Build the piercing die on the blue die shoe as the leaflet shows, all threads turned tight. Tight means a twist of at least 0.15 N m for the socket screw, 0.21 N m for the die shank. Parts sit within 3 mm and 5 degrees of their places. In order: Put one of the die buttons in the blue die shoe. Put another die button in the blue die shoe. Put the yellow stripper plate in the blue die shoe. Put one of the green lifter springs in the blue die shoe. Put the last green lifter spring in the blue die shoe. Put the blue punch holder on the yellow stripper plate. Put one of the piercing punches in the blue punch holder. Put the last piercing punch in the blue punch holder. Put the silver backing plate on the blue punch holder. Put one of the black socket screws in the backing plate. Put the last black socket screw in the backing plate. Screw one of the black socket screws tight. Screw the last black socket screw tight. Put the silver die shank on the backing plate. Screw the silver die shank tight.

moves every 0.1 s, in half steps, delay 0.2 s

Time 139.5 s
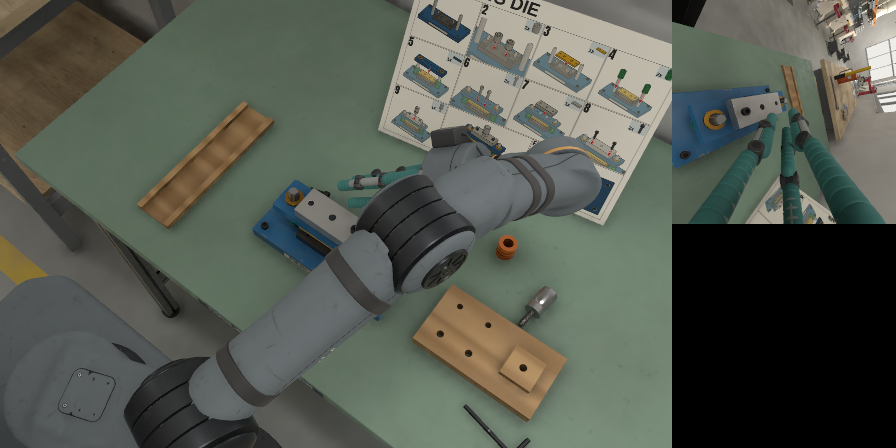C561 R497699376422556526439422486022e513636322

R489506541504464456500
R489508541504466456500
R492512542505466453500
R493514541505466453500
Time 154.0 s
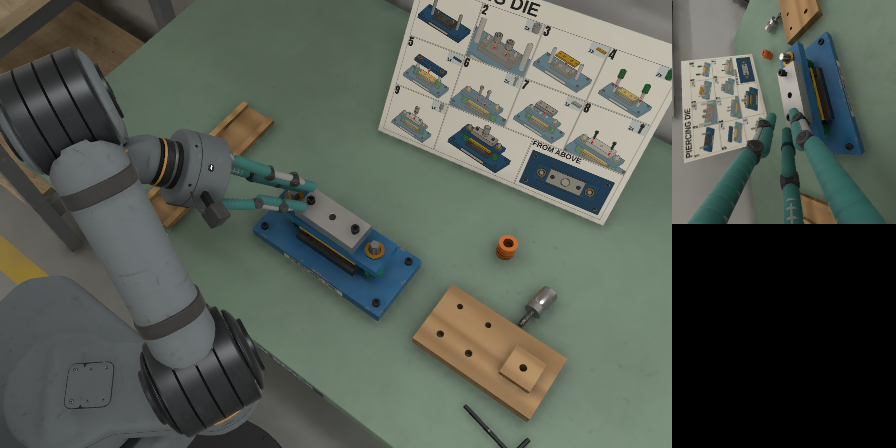C561 R478705377574566514483539409024e436609340

R507502503492502553500
R507500500491502554500
R508498502491502554500
R507498503492502549500
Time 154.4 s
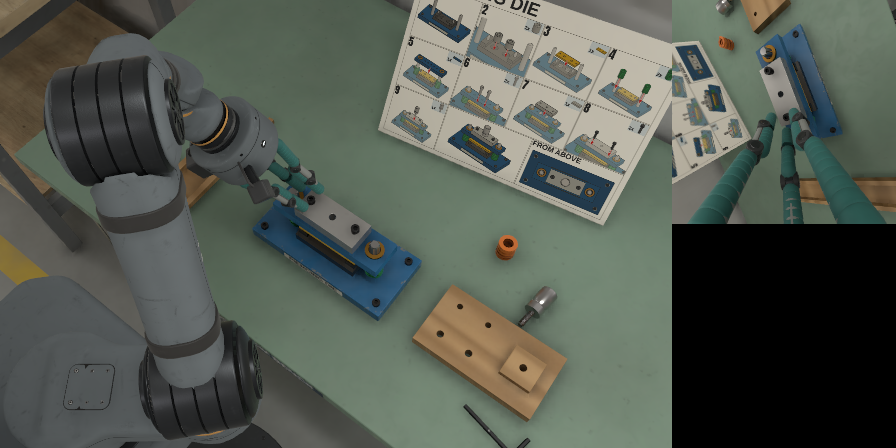C561 R479705377541591507468522408024e453599329

R504498502493502543500
R500498500495500535500
R500498500497500524500
hold
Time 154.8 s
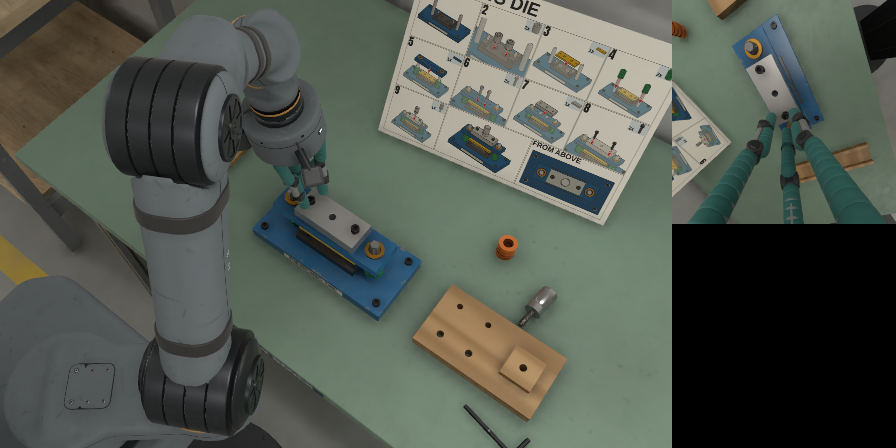C561 R481704378507600501461504408025e465598328

hold
hold
hold
hold
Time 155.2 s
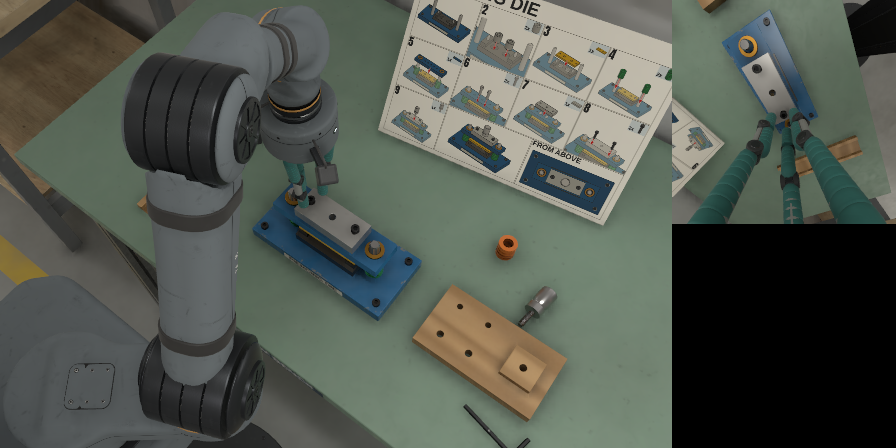C561 R480704378500600500461500408025e468599329

hold
hold
R500512500
R502522499
R501524497
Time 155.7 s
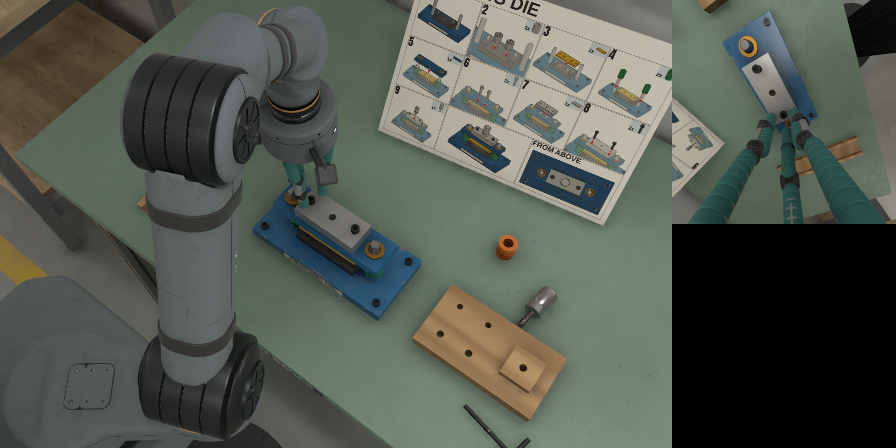C561 R481704378500600500461500408025e468599329

R501518497
R500510500
hold
hold
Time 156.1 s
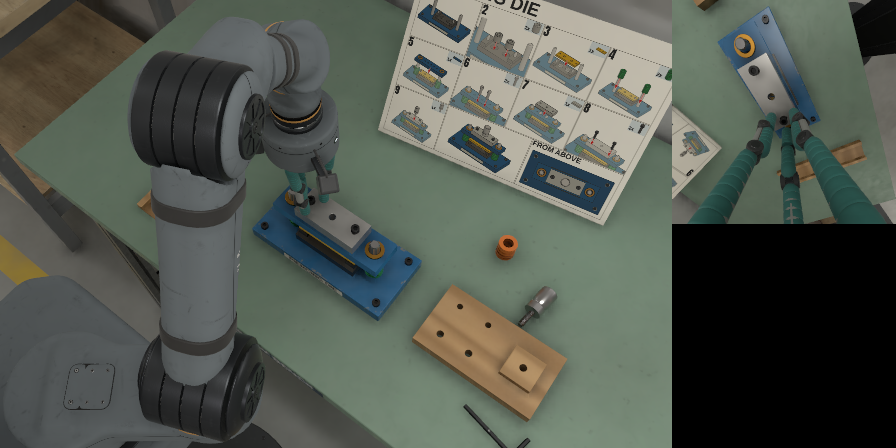C561 R481709378500600500461500408024e469601331

R500500500
R500500500501500502475
hold
hold
hold
